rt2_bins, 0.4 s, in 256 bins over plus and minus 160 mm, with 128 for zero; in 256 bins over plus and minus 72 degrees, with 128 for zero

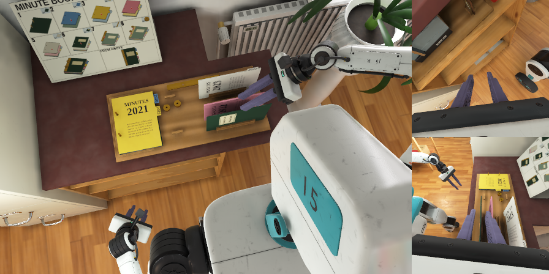R 414 -30 1029, -3 70 -71, 99 -8 -12, 27. L 199 389 691, 40 -8 -91, -53 -83 -16, 37. Base. Camera 97 161 1913, 26 -6 -96, -22 -98 0

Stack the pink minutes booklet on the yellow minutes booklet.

0 154 81 111 101 120 137 201 128 128 128 128 128 128 181 128 128 128
